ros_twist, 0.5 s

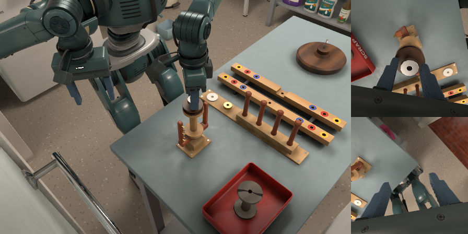R 317 -325 268, 0 1 -100, -58 -81 -1, 68. L 446 -124 202, 0 0 -100, -79 62 0, 39. Base. Camera 820 -498 736, -51 42 -75, 69 73 -6

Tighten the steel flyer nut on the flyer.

right_twist: {linear: {x: 0.000, y: 0.000, z: 0.000}, angular: {x: 0.00, y: 0.00, z: 0.00}}
right_gripper: {position: 0.068}
left_twist: {linear: {x: 0.000, y: -0.001, z: -0.002}, angular: {x: 0.00, y: 0.01, z: 0.04}}
left_gripper: {position: 0.013}
cmd_vel: {linear: {x: 0.000, y: 0.000}, angular: {z: 0.000}}
